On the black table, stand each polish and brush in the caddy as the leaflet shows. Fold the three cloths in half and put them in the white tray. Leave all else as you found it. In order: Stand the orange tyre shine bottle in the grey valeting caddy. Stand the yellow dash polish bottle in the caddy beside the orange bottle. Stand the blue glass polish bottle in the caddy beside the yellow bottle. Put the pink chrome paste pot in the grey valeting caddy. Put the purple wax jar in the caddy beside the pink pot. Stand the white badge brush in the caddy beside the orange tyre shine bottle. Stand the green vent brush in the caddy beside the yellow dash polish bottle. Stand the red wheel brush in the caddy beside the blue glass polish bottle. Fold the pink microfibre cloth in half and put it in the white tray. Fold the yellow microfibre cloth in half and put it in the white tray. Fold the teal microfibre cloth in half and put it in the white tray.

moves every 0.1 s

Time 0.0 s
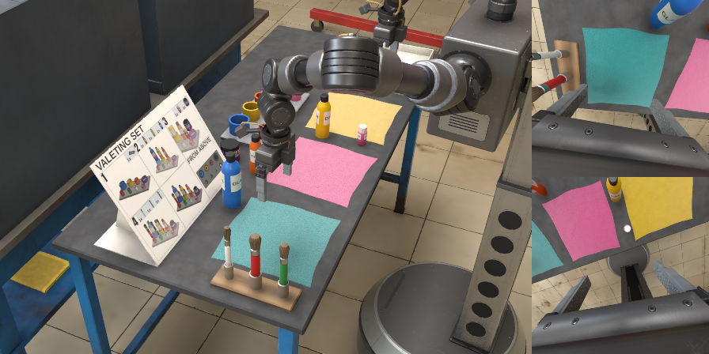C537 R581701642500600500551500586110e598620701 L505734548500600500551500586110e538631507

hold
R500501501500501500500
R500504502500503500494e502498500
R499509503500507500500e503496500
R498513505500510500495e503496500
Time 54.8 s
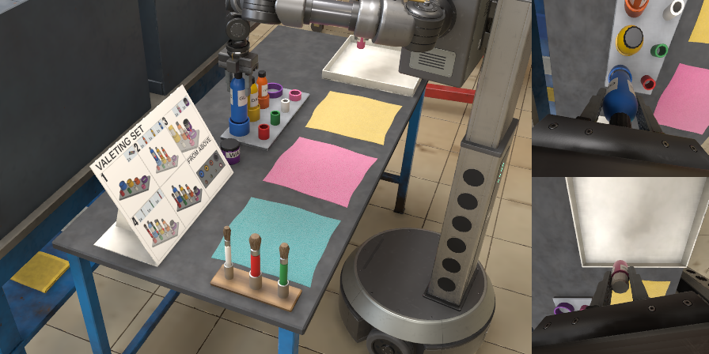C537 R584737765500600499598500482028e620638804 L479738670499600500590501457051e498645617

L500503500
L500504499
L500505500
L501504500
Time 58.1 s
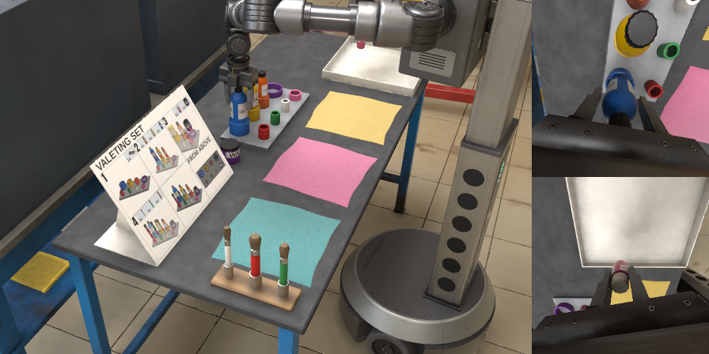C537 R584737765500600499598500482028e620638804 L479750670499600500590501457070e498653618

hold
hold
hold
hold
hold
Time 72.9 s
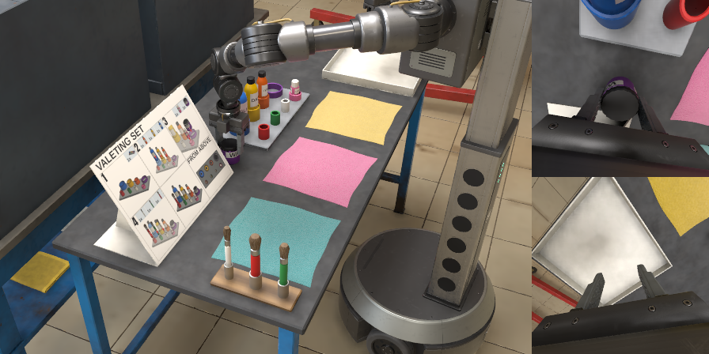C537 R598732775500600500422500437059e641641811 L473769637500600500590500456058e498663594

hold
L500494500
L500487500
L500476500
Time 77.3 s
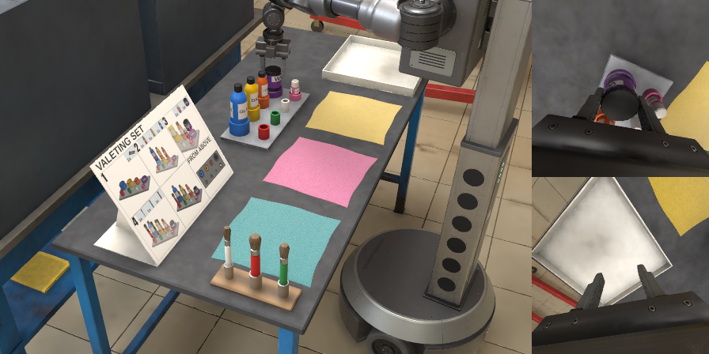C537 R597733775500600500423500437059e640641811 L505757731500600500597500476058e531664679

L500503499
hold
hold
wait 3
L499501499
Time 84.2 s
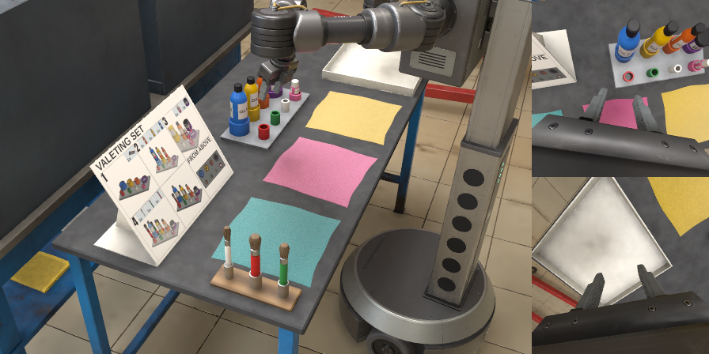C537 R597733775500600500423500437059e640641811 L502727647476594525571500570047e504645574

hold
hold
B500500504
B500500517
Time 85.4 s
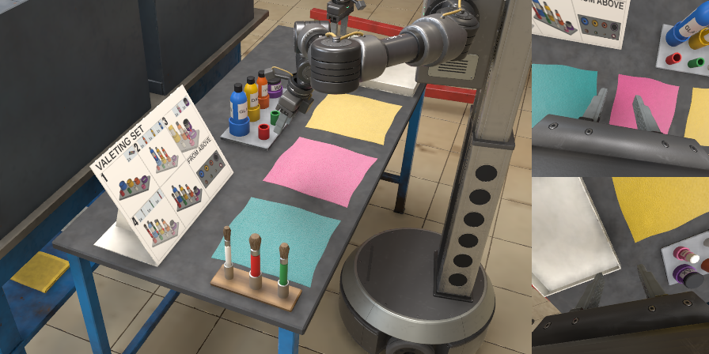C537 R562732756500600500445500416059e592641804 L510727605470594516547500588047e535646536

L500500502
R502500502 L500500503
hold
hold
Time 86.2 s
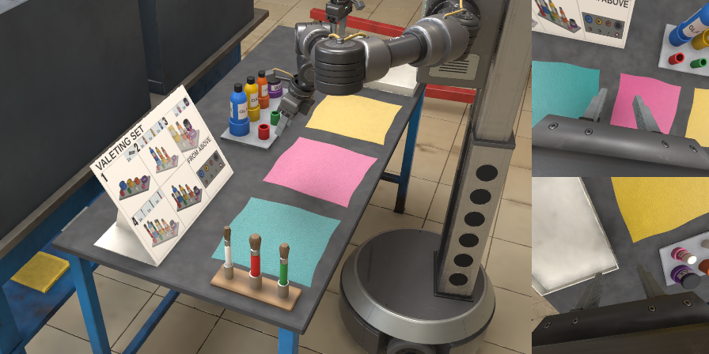C537 R561732755500600500447500415059e590641803 L510727602469594515545500590047e537646534

L491503479501497501500
L487505470501496502500
L484506461501495502500
L482507458501494503500
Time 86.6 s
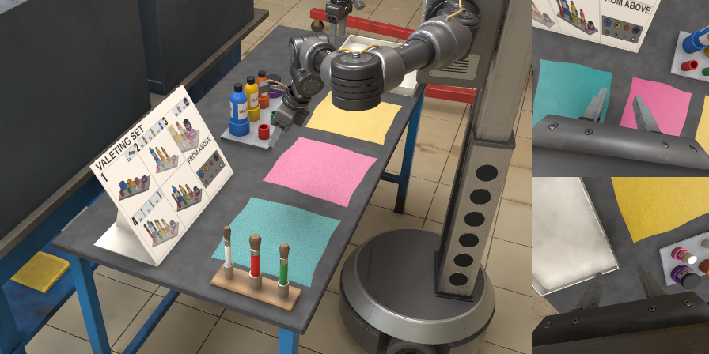C537 R561732755500600500447500415059e590641803 L505729590466593515539500592047e545649525

L481507456501494503500
L481508456501494503500
L482508456501494503500
L482510457500493503500e524505485
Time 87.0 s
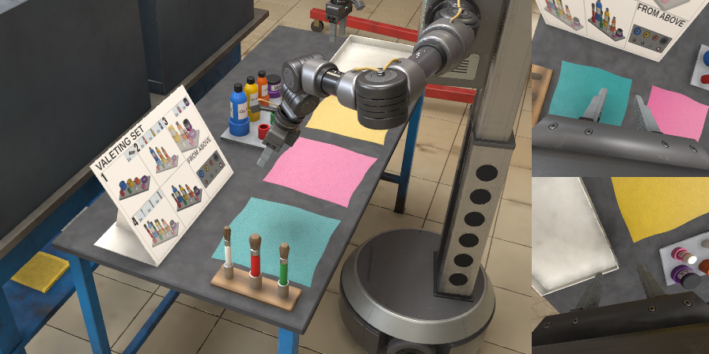C537 R561732755500600500447500415059e590641803 L499732575462592513533500594047e556653515

L484509461500491502500e518503490
L487509465500489502500e512502492
L490508472500486501500
L492506477500483501497
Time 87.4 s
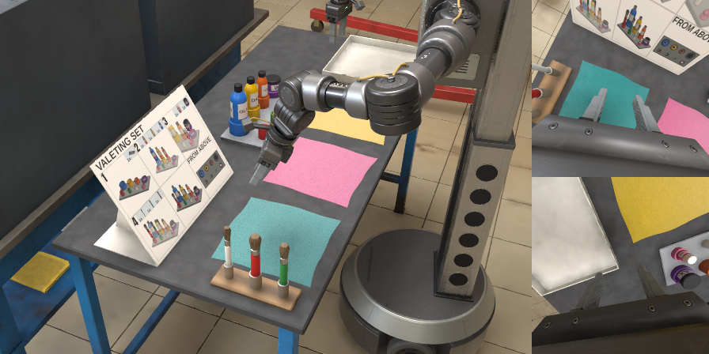C537 R561732755500600500447500415059e590641803 L493736559459591507516500599047e562654512

L493505480500482501500
L493506480500482500500
L493507479500482500500
L493507479500482500500
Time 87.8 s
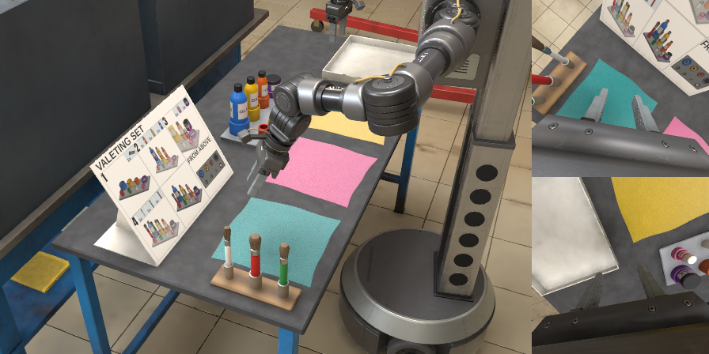C537 R561732755500600500447500415059e590641803 L490739551458591497492500600044e561655513

L494507479500481500500
L494507480500482500500
L495507480500482500500
L495507479499482500497
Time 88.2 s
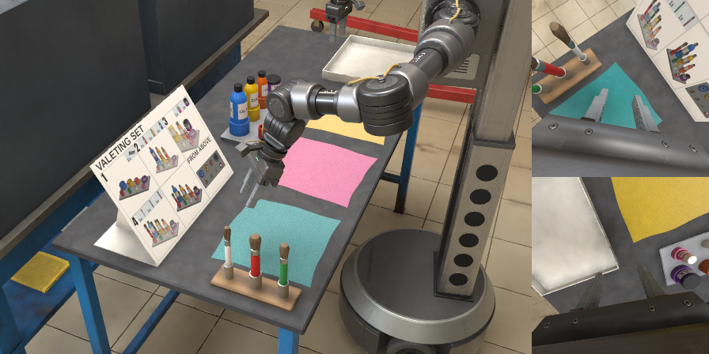C537 R561732755500600500447500415059e590641803 L488742543460591486467500594044e558656514

L495507479499482500500
L495508480500482500500
L495508480500482500500
L495507480500482500500e489499509
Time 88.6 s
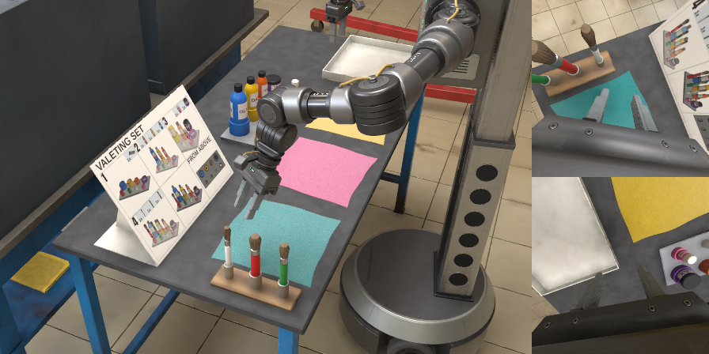C537 R561732755500600500447500415059e590641803 L486745535465591477445500584041e555657516

L495507480500482500500
L495507480500482500500
L496508480500482500500
L495507480499482500497e491510507
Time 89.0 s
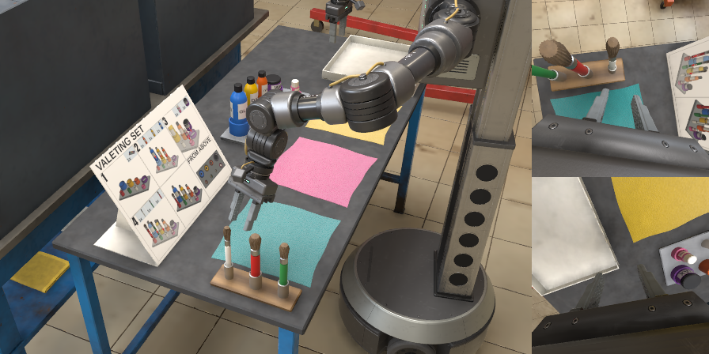C537 R561732755500600500447500415059e590641803 L484748527471591469426500568041e551658519

L495507481499483500500e494520506
L496507483500485500500e498527504
L498506488500489500500e500525503
L499503491500492500500e500518503
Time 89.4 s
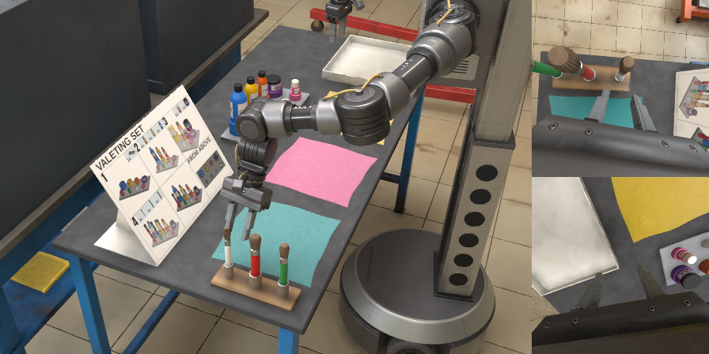C537 R561732755500600500447500415059e590641803 L483750522478591465415500553038e549666521

Le499507502
hold
hold
hold
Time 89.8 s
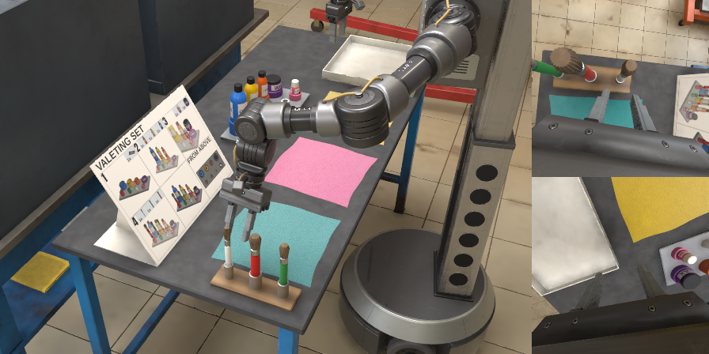C537 R561732755500600500447500415059e590641803 L483750521479591464414500551038e549668522

hold
L499502497
L497503494
L494506490500501500500
L492507488
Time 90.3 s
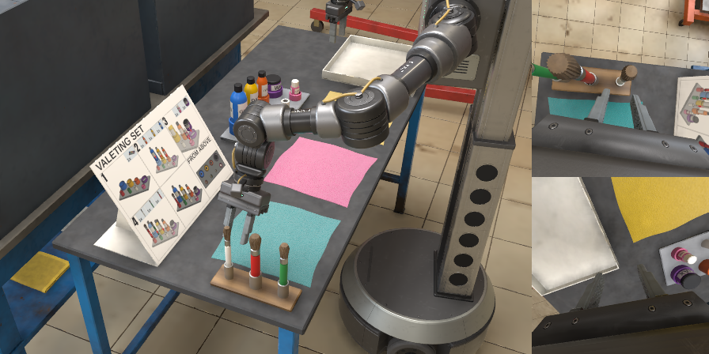C537 R561732755500600500447500415059e590641803 L481751519478591464414500551038e549668522

L492509486499502501500
L492508486499502501500
L493507488
L495504492500501500500
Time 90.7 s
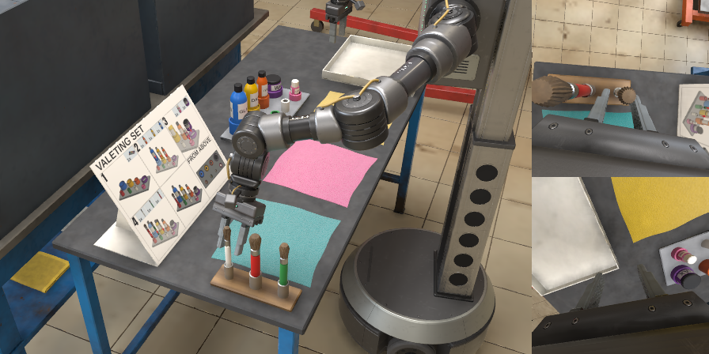C537 R561732755500600500447500415059e590641803 L478755513477590464415500553038e549670523

L497502496
hold
hold
hold
L501500499500500500495
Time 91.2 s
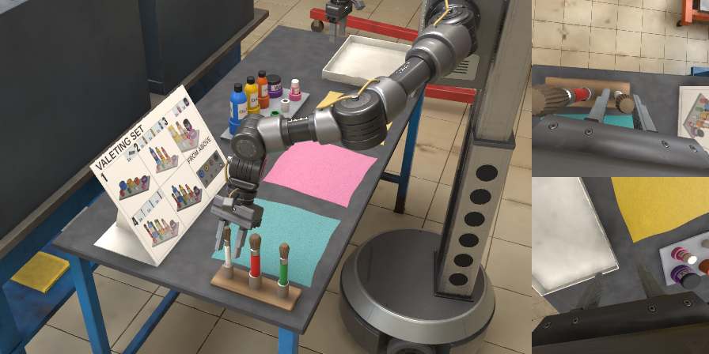C537 R561732755500600500447500415059e590641803 L477755512477590464416500554038e548670523

hold
L500500500
L500499501500500500495
L500499501500500500495
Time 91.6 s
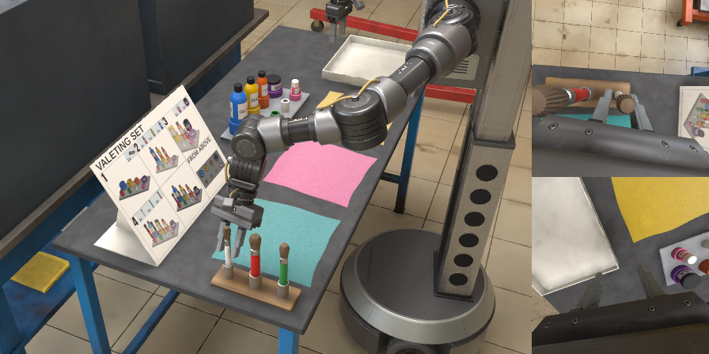C537 R561732755500600500447500415059e590641803 L478755512477590464416500554028e548670523

L500499500500500500495
L500500500500500500495
L500500500500500500495
L500500500500500500495
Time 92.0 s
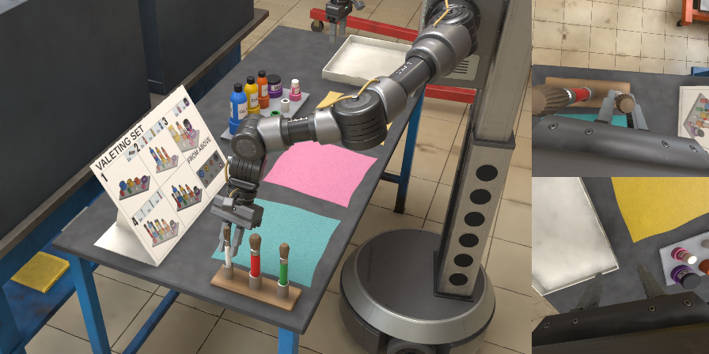C537 R561732755500600500447500415059e590641803 L478755512477590464416500554018e548670523

L500500500500500500495
L500500500500500500495
L500500500500500500495
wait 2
L500500500500500501496
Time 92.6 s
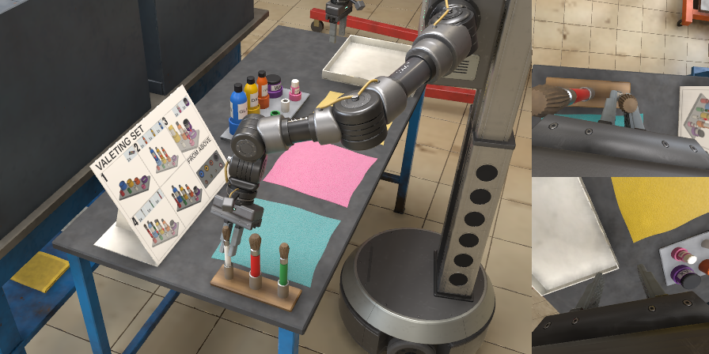C537 R561732755500600500447500415059e590641803 L478755512477590464416500554014e548670523

hold
hold
hold
L500494500
L500486500
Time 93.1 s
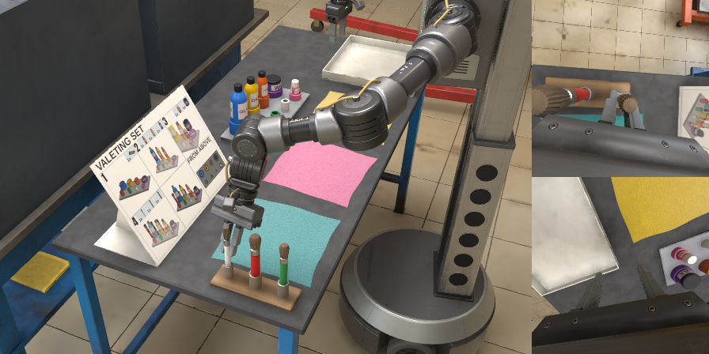C537 R561732755500600500447500415059e590641803 L478755512477590464416500554014e549670523

L500473500
L500464502
L502462506500502500500
L503466512500505499500
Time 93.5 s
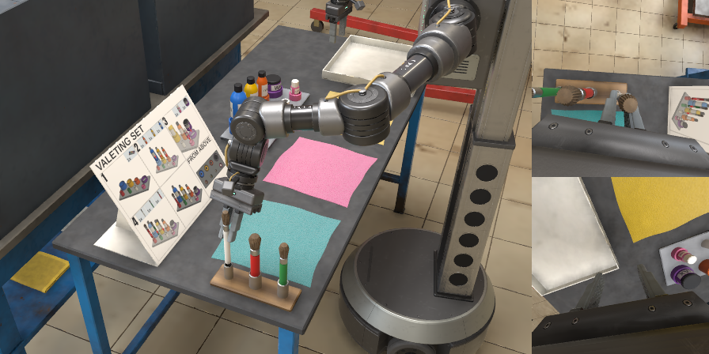C537 R561732755500600500447500415059e590641803 L478743513476590464416499555014e550665521

L505479519500511499500
L506490524500515500500
L508498527500517500500
L508500530500518500500
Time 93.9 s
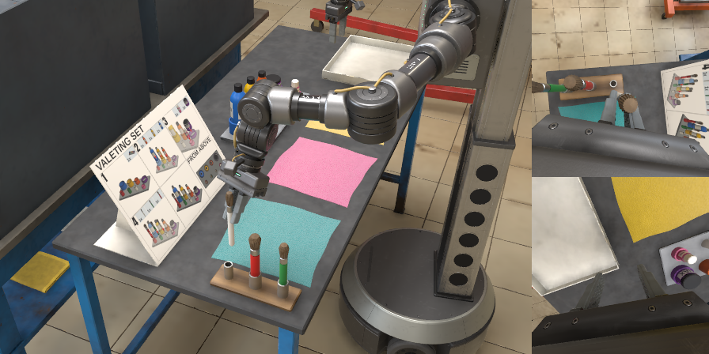C537 R561732755500600500447500415059e590641803 L480737522470590469427500569014e553663518

L508500531501518499500
L508500532501518500500e506495496
L508499532500518500500e506496495
L508499532500518500500
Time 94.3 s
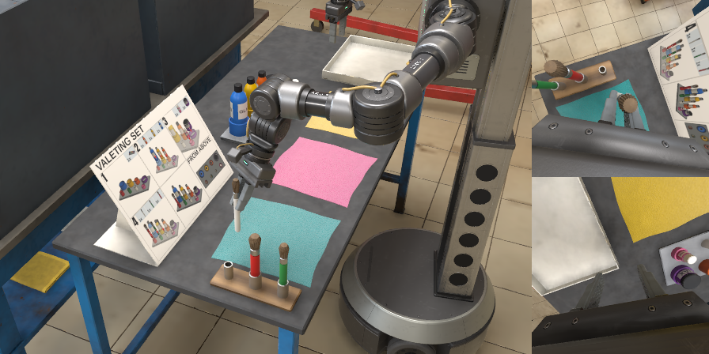C537 R561732755500600500447500415059e590641803 L483737534464590477446500584014e556662516

L509500531500517499500
L509500532501518499500
L508500532501518500500
L508499532500518500500
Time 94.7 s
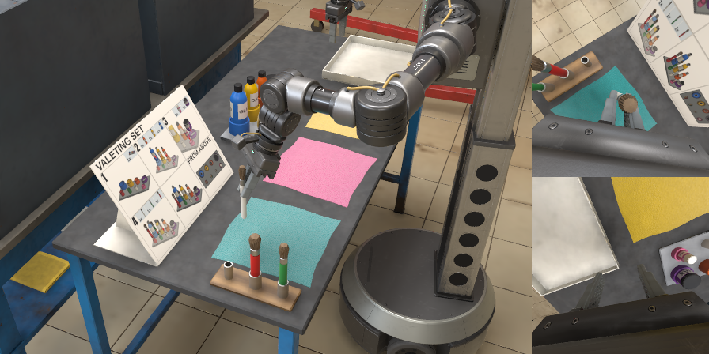C537 R561732755500600500447500415059e590641803 L486737546460591486468500595014e557663515

L509499532500517500500
L509499532500517500500
L509499532501518500500
L509500532500518500500
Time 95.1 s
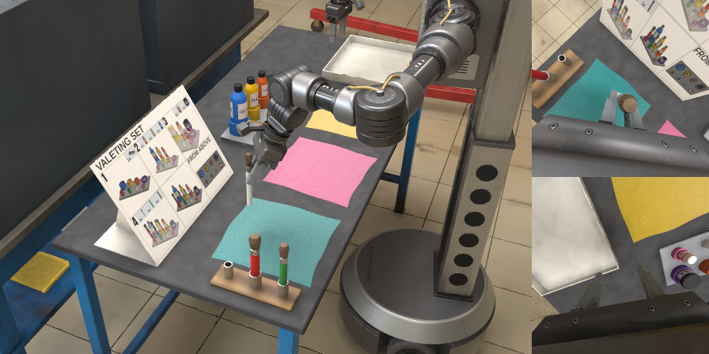C537 R561732755500600500447500415059e590641803 L490736559458590496491500600014e557663516

L510500532500518499500
L510499533500518500500
L509499533500518500500
L509499534500518500500e492499505
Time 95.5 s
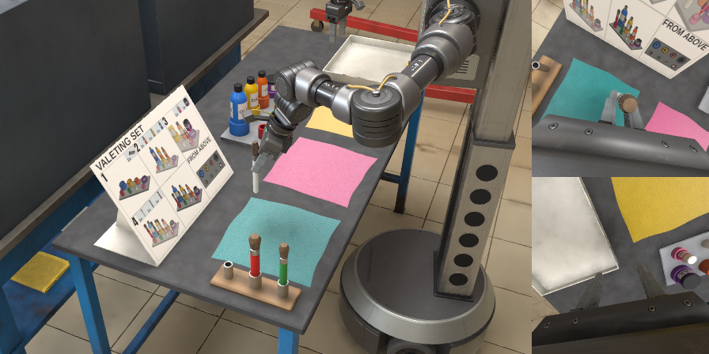C537 R561732755500600500447500415059e590641803 L493736572458591506516501599014e555664517

L510499535500517499500
L511499537501517500500
L512500543501517500500
L513500549500516500500
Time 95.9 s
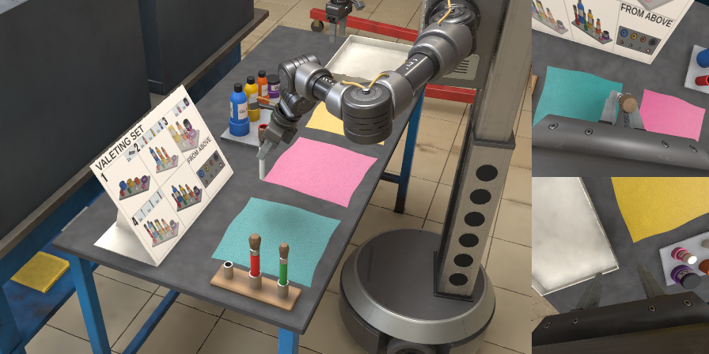C537 R561732755500600500447500415059e590641803 L497736586461591516538500593014e550665521

L514500553500515500500
L514500553500514500500
L514499553500514499500e471503530
L514499553500514499500e470500535
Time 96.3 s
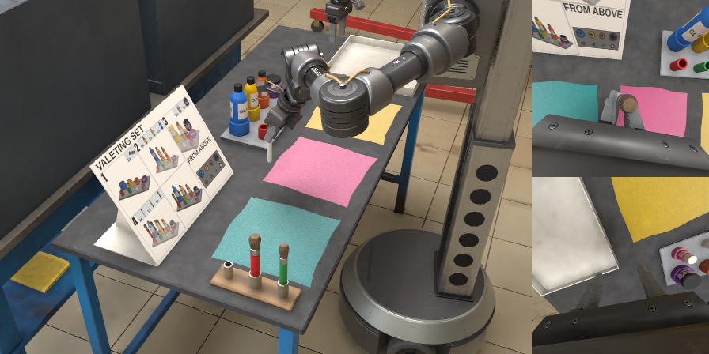C537 R561733755500600500447500415059e590641803 L503736607465591523555500583014e539667532

L514499553500514500500e471500538
L514500552500514500500e473497539
L514500553500514500500e473493541
L514500553500514500500
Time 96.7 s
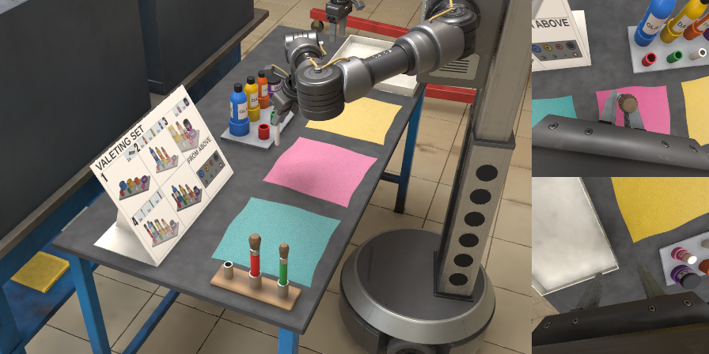C537 R561732755500600500447500415059e590641803 L508736628470591529570500571014e528666547

L514500552500514500500
L514499552501514500500
L514500552501515500500
L513500552500515500500
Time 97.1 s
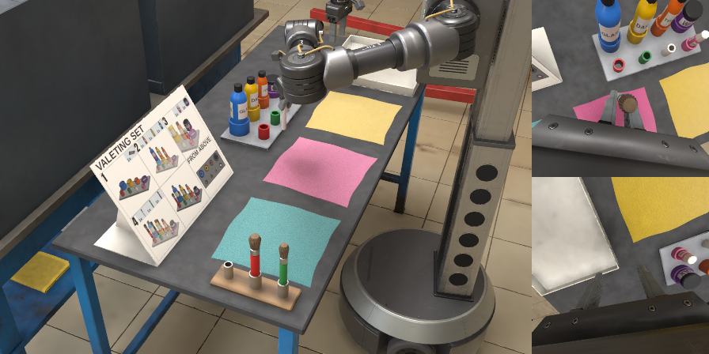C537 R561732755500600500447500415059e590641803 L513736648476591535583500556014e520667565

L511500551500514500500
L509499550500513500500
L506499551e493499548
L503499552e495498552
